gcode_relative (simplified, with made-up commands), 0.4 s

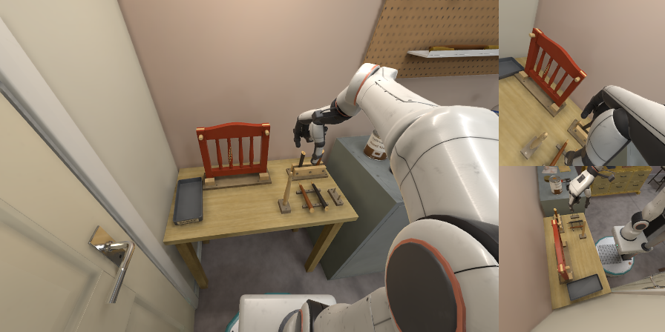R 558 -48 291, 0 -1 -100, 94 34 -1, 55, tips 22 11 177, 22 112 176, 9 62 106, -14 57 94, -30 55 85. Base. Head 0 41. Camera 25 156 680, 75 0 -66, 0 -100 0

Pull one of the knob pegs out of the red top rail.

G91 G1 X20.9 Y32.4 Z13.6 A0.1 B0.0 C16.0 S32.8
M100 (thumb) 0.0 12.1 -14.2
M100 (index) 1.8 -9.2 -15.2
